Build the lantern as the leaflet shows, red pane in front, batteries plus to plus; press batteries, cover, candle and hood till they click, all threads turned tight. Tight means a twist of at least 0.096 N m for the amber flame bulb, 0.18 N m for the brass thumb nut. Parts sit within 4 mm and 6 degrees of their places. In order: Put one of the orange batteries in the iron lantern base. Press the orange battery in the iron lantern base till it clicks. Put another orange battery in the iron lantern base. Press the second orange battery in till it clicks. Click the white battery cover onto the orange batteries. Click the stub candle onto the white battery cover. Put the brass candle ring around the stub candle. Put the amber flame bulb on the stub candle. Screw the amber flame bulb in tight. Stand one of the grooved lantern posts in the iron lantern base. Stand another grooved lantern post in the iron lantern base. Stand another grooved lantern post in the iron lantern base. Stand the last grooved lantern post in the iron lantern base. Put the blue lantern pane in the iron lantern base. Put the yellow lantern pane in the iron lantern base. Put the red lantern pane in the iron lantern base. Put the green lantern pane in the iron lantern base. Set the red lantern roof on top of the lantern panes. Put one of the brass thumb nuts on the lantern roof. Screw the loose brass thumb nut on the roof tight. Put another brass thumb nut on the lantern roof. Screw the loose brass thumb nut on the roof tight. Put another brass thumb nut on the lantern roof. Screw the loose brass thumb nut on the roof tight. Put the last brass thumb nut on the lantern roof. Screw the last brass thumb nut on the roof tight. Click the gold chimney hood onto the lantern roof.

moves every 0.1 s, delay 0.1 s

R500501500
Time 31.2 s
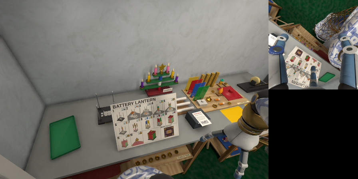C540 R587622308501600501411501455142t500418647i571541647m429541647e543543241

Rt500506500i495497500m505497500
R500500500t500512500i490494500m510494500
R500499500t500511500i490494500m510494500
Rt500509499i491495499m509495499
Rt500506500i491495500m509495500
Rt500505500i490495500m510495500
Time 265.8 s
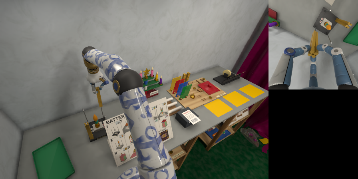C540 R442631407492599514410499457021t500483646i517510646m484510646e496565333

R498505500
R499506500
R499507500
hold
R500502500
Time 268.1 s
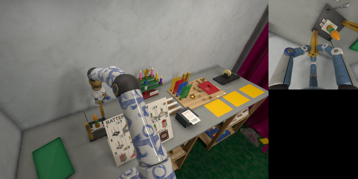C540 R441662408491599513410498456021t500483646i517510646m484510646e494574339

R500517499
R500511500
R500507500
R500505500
hold
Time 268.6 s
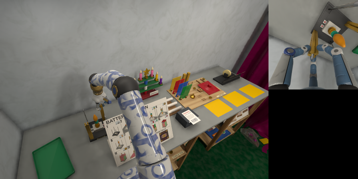C540 R441670408491599514410498456021t500483646i517510646m483510646e493577341

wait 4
Rt500502500i493499498m506498498
Rt500501500i499500500m501500500
Rt500499500i501500500m499500500
R500502500t500498500i501501500m499501500
Rt500497500i502501500m499501500
Rt500497500i502502500m498502500
hold
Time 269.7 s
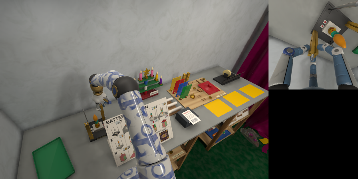C540 R441670408491599514410498456026t500480646i519511646m481511646e493577341

Rt500498500
Rt500498500
Rt500498500m499500500
R500493500t500498500i501500500
R500480500
R506468503
R517463508
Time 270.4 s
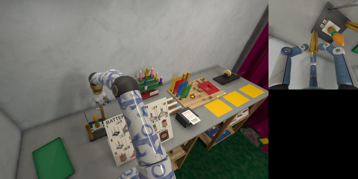C540 R441665408491599514410498456032t500476646i521512646m479512646e494574339

R530472514501499500500t500498500i501501500m498501500
R542489520
R549500524501500500500
R551504526502499500500i501500500
R551505525502499500500
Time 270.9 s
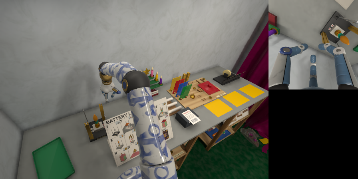C540 R458655416491598515410499455035t500474646i522513646m478513647e504570340

R551505525502499500500
R544504522
R532502515502500500500
R518502508
R508501504
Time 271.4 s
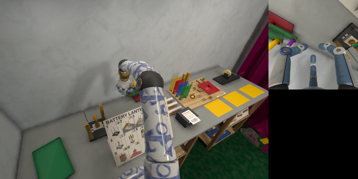C540 R481657428490598518411500454036t500474646i522513646m477513647e516573344

hold
hold
hold
B500499500
B500496500
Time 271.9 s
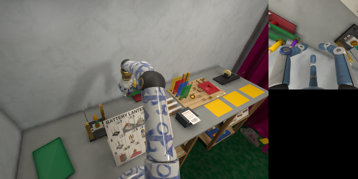C540 R484657429490598519411500454036t500474646i522513646m477513647e517573344

B500491500
B500486500
B500481500
B500477500
R500501500 B500472500
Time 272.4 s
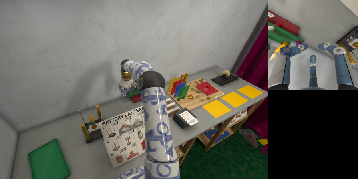C540 R484657429491598519411500454036t500474646i522513646m477513647e516573344

B500467500
B500463500
B500460499
B500456499
B500452500
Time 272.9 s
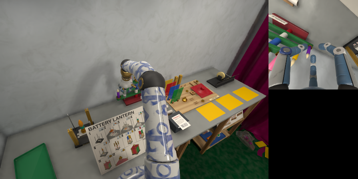C540 R484657429491598519411500454036t500474646i522513646m477513647e517573344

B500449500
B500447500
B500444500
B500442499
B500441499
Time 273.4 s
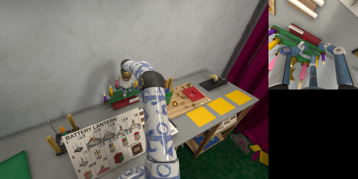C540 R483657429490598519411500454036t500474646i522513646m477513647e514573343

B500439500
B500438500
B500438499
B500438499
B500439500
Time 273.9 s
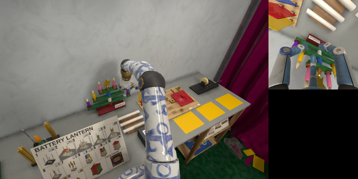C540 R483657429490598519411500454036t500474646i522513646m477513647e513573343

B500439500
B500440500
B500442500
B500444499
B500446499
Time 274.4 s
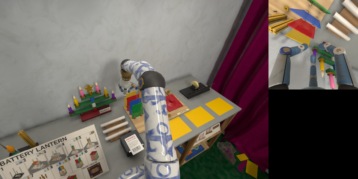C540 R483657429490598519411500454036t500474646i522513646m477513647e514573343

B500448500
B500451500
B500455500
B500459500
B500462500
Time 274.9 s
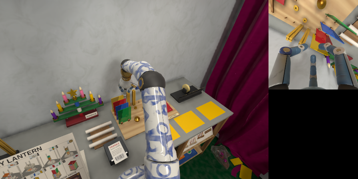C540 R483657429490598519411500454036t500474646i522513646m477513647e514573343

B500466500
B500471500
B500475499
B500480499
B500485500
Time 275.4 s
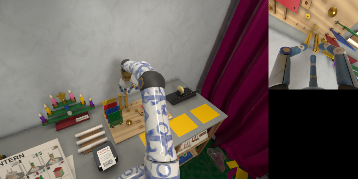C540 R483657429490598519411500454036t500474646i522513646m477513647e515573344

B500489500
B500494500
hold
hold
R496501506
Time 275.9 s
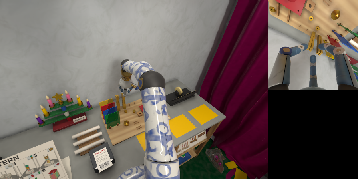C540 R483657429490598519411500454036t500474646i522513646m477513647e517573344

R493501514
R489502522
R487502524500499500500
R491507517
R496510507
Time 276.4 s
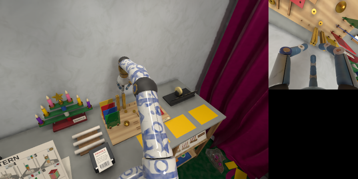C540 R479658438490598518412500453036t500474646i522513646m477513647e510587350

R499507502
hold
hold
hold
hold
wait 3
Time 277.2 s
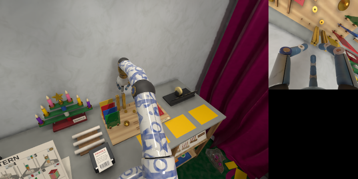C540 R478659439490598519412500453036t500474646i522513646m477513647e510588351

hold
R501501500
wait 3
R499512498
R499524497
R499528498
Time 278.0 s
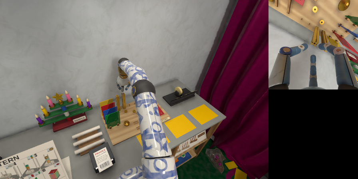C540 R478661439490598519412500453036t500474646i522513646m477513647e510588351

R499525499
R500517500
R500510500
hold
hold
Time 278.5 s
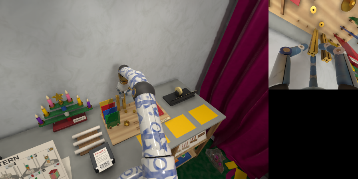C540 R478672438490598518412500453036t500474646i522513646m477513647e510592352

hold
R500501500t500504500i496498500m504498500
hold
Rt500504500m504498500
Rt500504500i496498500m504497500
Rt500504500i496498500m504497500
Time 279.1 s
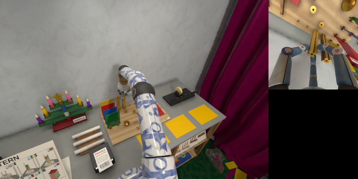C540 R478672438490598519412500453028t500478646i519511646m481511647e510592352

Rt500504500i496498500m504497500
Rt500501500i498499499m503499499
Rt500504498i494496497m507496496
Rt500507496i490494494m511494494
Rt500508496i489494494m511494494
hold
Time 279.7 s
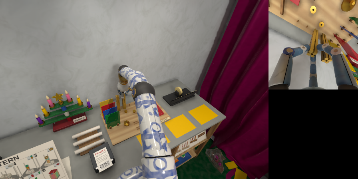C540 R478672438490598519412500453023t500480646i517509646m483509646e510592352

Ri490495495
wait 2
R500495500
R501487499
R504473492
R508461483
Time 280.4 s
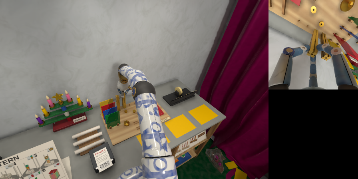C540 R478668438490598519412500453022t500481646i517509646m483509646e510590352

R513457473
R517459467
R515460465
R507459465499501500500
R490459470498501499500
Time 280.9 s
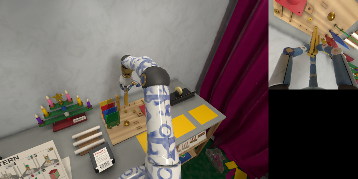C540 R485646423490598520411500454022t500481646i517509646m484509646e518566339

R474462477
R461467485498501499500
R454472490
R450474493
R450475494498501500500
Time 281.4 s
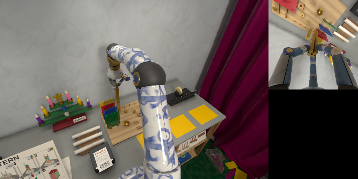C540 R467627413492598518411501455022t500481646i517509646m484509646e512557330

R450475494
R452477494
R462482495500500499500
R475489497
R488496499
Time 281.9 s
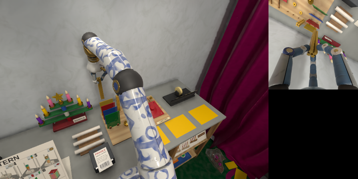C540 R444615410493598516410501456022t500481646i517509646m484509646e496565333

hold
hold
hold
B500502500
R500500499 B500505500
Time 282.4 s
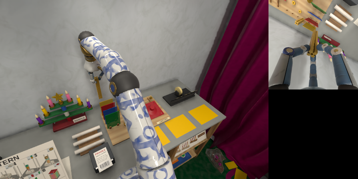C540 R442614410493598516410501456022t500481646i517509646m484509646e493567334

Ri489496495m509496496 B500509500
B500512500
R500501500 B500516500
B500520500
B500524500
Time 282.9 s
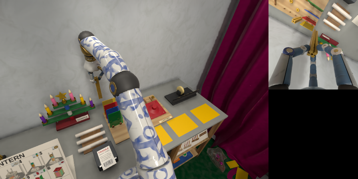C540 R442614410493598516410501456022t500481646i517510646m483509646e494567334

B500527500
B500530500
B500533500
B500537501
B500540501
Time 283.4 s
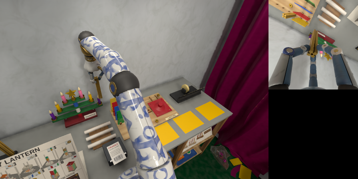C540 R442614410493598516410501456022t500481646i517510646m483509646e494567334

B500543500
B500545500
B499547500
B499549500
B500552500
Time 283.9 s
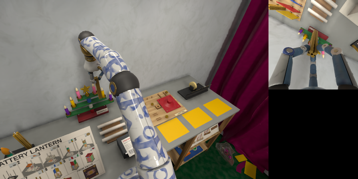C540 R442614410493598516410501456022t500481646i517510646m483509646e495567335

B500553501
B500555501
B500556500
B500557500
B500558501
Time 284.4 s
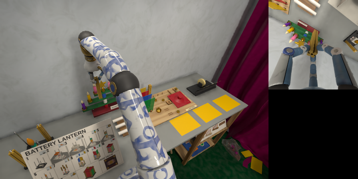C540 R442614410493598516410501456022t500481646i517510646m483509646e496567335

B500559501
B500559500
B500559500
B499559500
B499559501
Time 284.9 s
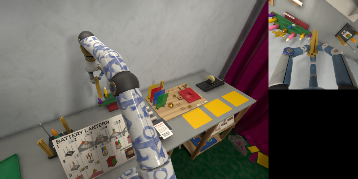C540 R442614410493598516410501456022t500481646i517510646m483509646e496567335

B500558501
B500557500
B500556500
B500554501
B500553501
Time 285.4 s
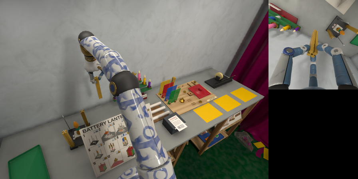C540 R442614410493598516410501456022t500481646i517510646m483509646e495567335

B500552500
B500549500
B500547500
B500545500
B500542500
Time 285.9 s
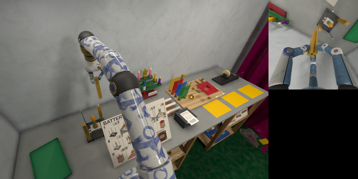C540 R442614410493598516410501456022t500481646i517510646m483509646e495567335

B499539501
B499536500
B500533500
B500530500
B500527500
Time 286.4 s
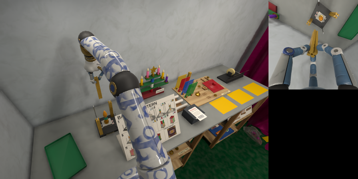C540 R442614410493598516410501456022t500481646i517510646m483509646e494567334

B500523500
B500519501
Ri489495495m510497496 B500516500
B500511499
B500507500
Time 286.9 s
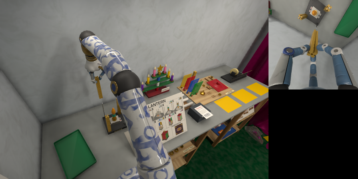C540 R445614410493598516410501456022t500481646i517510646m484510646e500565333

B500504500
hold
hold
hold
hold
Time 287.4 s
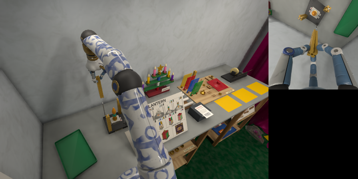C540 R446613410493598516410501456022t500481646i517510646m484510646e499565333

R502501498
hold
hold
hold
R502515497500502500500
R502528496499504500500
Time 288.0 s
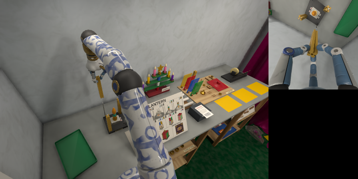C540 R446613410493598516410501456022t500481646i517510646m484510646e499564333

R502521497
R502508498
hold
R502500498
hold
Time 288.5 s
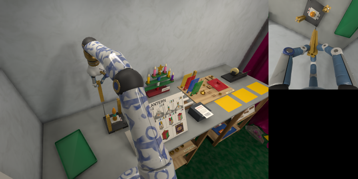C540 R446621409494599516409501459022t500481646i517510646m484510646e500564332

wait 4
R504500498m509495496
hold
hold
hold
R502502499
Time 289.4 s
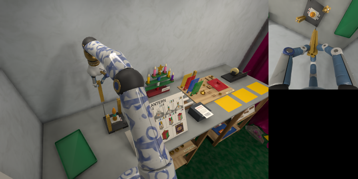C540 R446621409494599516409500459022t500481646i517510646m483509646e501563332

R502504499
R502505500500499501500
R502505500
R502506500499499501500
R502506499
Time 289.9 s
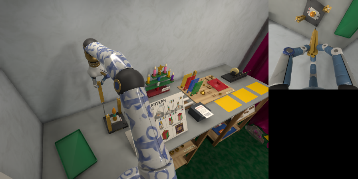C540 R446623409493599515409500458022t500481646i517510646m483509646e501563332

R502505499
R502503499
hold
hold
hold
hold
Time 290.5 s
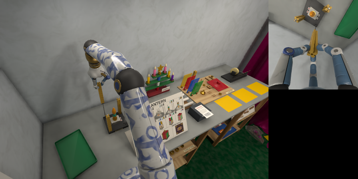C540 R446625409492599515409499458022t500481646i517510646m483509646e501564333

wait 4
R502501499
R501502500
R501503500
R501503499
R502503499
R502504499
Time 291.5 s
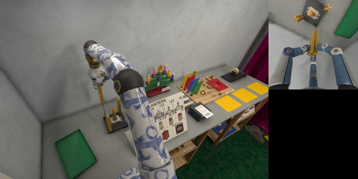C540 R446626410492599515409499458022t500481646i517510646m483509646e501565334

R502505498
R502505497
R502505497
R501505496501499501500
R501505496
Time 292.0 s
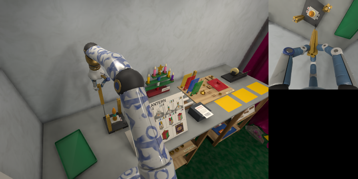C540 R445628409492599515409499458022t500481646i517510646m483509646e501565333

R502504496
R502505497
R502505498i488495494m510496496
R502505499
R502505499
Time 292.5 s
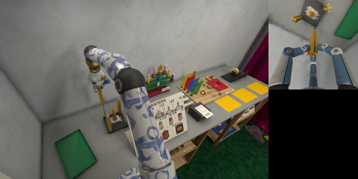C540 R445630408492598515410499457022t500481646i517510646m483510646e502563332

R502506500
R503506501
R503505501
R503505501
R503505501
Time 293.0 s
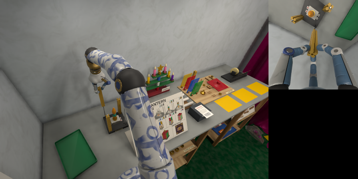C540 R445633409492598515410499457022t500481645i517510646m483510646e502564333

R503505501
R502505500
R502504499
hold
hold
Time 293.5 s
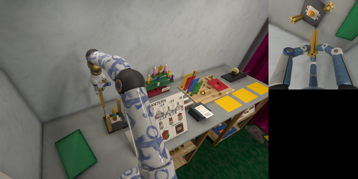C540 R446636409492598515410499457022t500481645i517510646m483510646e502565334

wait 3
R502505499
R502509499
R502513499
R502516499
R502521499
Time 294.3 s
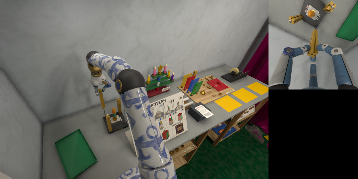C540 R446639409492598515410499457022t500481645i517510646m483510646e502565334

R502525499
R502526499501499501500
R502527499
R502527499
R501527499
